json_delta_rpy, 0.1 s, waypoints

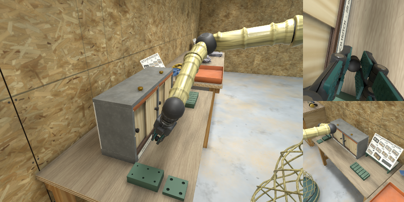R 788 -26 125, 31 -36 -88, -86 30 -42, 18. Base. Camera 703 652 632, 15 -90 -42, -99 -16 -1

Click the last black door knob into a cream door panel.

{"arm": {"position": {"x": -21.3, "y": -103.0, "z": 11.8}, "rotation": {"roll": -12.5, "pitch": -12.5, "yaw": -3.8}, "grip": 0.00}}
